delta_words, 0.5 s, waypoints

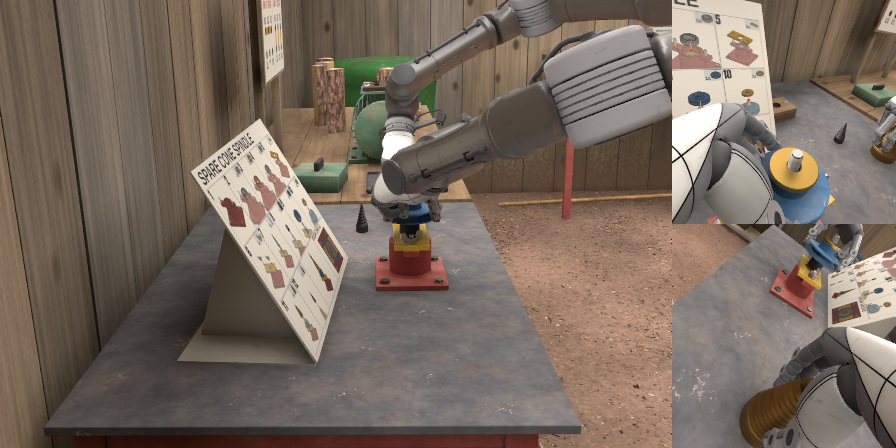R 132 430 1583, 0 100 0, -21 0 -98, 40, tips 14 22 134, 25 79 135, 6 79 136, -11 47 61. L 113 355 1246, 27 71 65, 93 0 -38, 50, tips 11 -7 134, 18 -98 135, 7 -47 74, -11 -44 66. Base. Camera 474, -1 29 96, 100 3 0

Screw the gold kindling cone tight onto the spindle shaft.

R left 1 up 66 near 3 ccw 1 close 16t505550478i497473492m499473489r500500500 L away 1 tipaway 0 close 16t507447486i503555486m501499495r500499495
